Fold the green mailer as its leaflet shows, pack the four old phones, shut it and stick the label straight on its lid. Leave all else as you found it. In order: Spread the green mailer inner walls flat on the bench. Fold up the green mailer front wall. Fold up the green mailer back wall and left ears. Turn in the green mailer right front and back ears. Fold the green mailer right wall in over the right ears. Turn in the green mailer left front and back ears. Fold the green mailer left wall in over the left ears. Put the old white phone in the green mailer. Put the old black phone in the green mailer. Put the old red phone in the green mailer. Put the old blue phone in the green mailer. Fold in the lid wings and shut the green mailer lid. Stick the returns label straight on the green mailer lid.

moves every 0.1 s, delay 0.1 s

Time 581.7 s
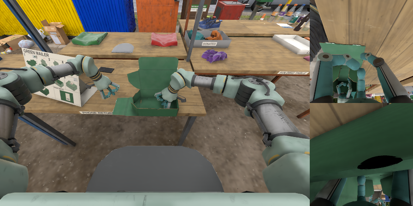C550 R513640366470595512424484436010t500501646i516510608m483509608e586569318 L434629378528595511441509580007t500507648i511494611m487492613e391556309 E500550

Lt500498498i494504501m496498505
Lt500498498i494504501m497498505
Lt500498498i494504501m498499505
Lt500497498i494504499m498499505
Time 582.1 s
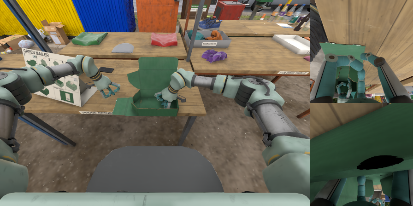C550 R513640366470595512424484436010t500501646i516510608m483509608e586569318 L434629378528595511441509580007t500505646i504498613m479488621e391556309 E500550

Rt500477509 Lt500497498i493504497m498499505
Lt500498498i493503495m497498504
Lt500498498i493503494m497498504
Lt500498498i494504494m497498504
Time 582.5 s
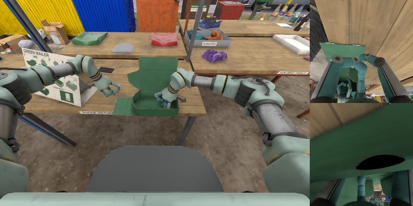C550 R513640366470595512424484436010t500501646i516510608m483509608e586569318 L434629378528595511441509580007t500502644i496502611m476486627e391556309 E500550

Lt500498498i494504494m497498504
L504506497t500498498i494504493m497498504
L510517494t500498498i494503493m497498504
L519521493t500498498i495503493m497498504
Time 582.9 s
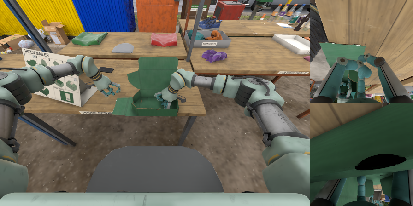C550 R513640366470595512424484436010t500501646i516510608m483509608e586569318 L434630378528595511441509580015t500499641i488507604m472484632e391556309 E500550

L528515497500499500500t500498497i496502494m496498504
L532505494500498500500m496498504
L531500482500497500500t500498497m496498503
L531499472500496500500t500497497m496498503
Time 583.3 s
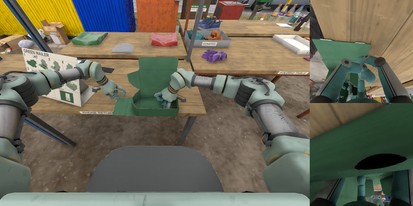C550 R513640366470595511424484436010t500501646i516510608m483509608e586569318 L442635376528595511440509580024t500497638i483510597m467481638e394559310 E500550

L533499469501494500500t500497497m496498503
L538499476502492500500m496498503
L542499484503490501500m496497503
L543499496504489501500m495497503
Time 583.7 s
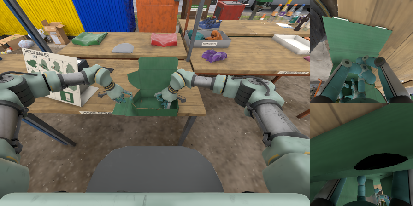C550 R513640366470595512424484436009t500500646i516510608m483509608e586569318 L453635367527595514435508576031t500494635i483510596m462478641e392558309 E500550

L541500507505488502500m495497502
L535500517504489502500m494497502
L529500524503491501500m493497502
L520499523502494501500i499501499m493497501
